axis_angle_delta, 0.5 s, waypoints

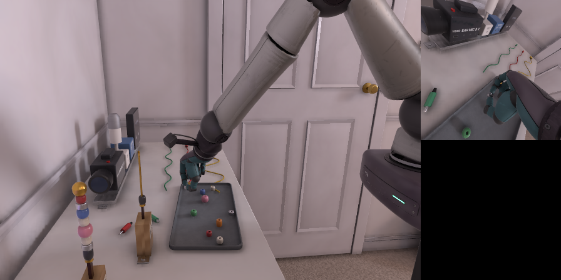R 574 -162 40, 8 3 -100, 41 -91 0, 3, tips 18 33 106, 19 59 108, 6 44 64, -10 41 57, -22 41 52. Base. Camera 507 572 401, 1 -96 -28, -100 -1 0

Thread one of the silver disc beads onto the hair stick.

position: 1.5 3.7 7.1; rotation: -0.01 0.01 1.00 22.9; gripper: 0.0; thumb: 0.0 0.5 -0.2; index: 0.1 -0.6 -0.3; middle: 0.0 0.1 -0.1; ring: 0.0 0.1 -0.1; little: 0.0 0.1 -0.1
base: 0.0 0.0 0.0
